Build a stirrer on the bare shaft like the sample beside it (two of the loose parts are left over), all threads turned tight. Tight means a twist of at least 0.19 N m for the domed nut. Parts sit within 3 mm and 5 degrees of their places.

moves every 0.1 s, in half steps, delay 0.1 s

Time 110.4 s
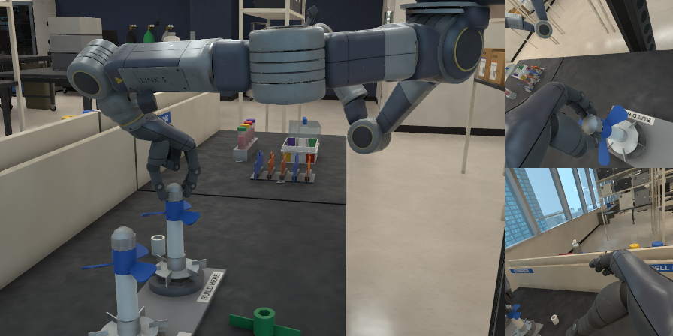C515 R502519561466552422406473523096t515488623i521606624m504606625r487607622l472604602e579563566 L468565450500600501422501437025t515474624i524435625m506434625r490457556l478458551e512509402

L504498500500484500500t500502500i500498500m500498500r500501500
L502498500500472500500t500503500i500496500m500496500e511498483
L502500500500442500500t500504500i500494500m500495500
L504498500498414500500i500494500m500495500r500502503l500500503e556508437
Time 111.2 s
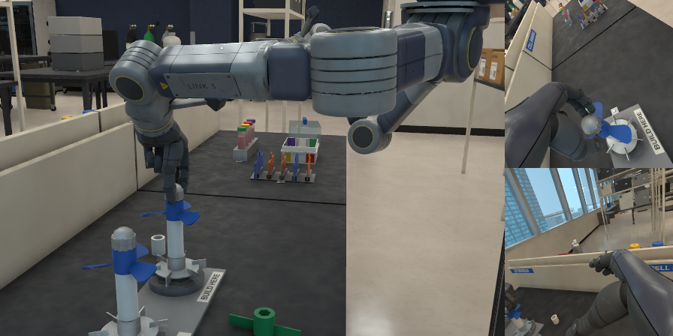C515 R502519561466552422406473523096t515488623i521606624m504606625r487607622l472604602e579563566 L468565449501600500522500402038t515480624i524427625m506426625r490460562l478460556e532509383

L502498502500412502500r500500502l500500502e550446469
L504498502500420500500e527418488
L502498502500428500500r500500502
L502498500502436502500r500500502l500500501
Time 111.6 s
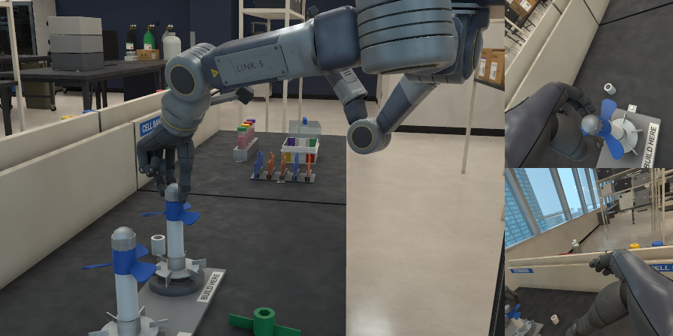C515 R502519561466552422407473523096t515488623i521606624m504606625r487607622l472604602e579563566 L468565450501600499568499427039t515480624i524427625m506426625r490460564l478460558e539493379

L504498502502442500500e495442516
L504498502500444500500r500500502e491482511
L502498502500440500500l501501501e488528499
L500498502500434500500e482568493
